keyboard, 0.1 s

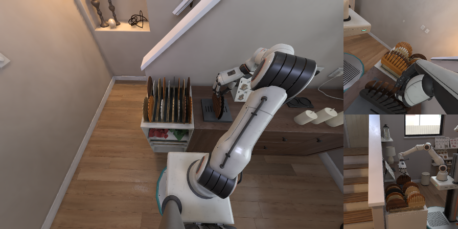R 339 602 559, 0 100 1, -100 0 2, 0, tips 21 55 176, 34 76 178, 9 76 177, -15 61 79, -31 59 72. Base. Camera 811, 0 84 54, 100 0 0

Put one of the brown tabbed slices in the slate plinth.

> f1 w1
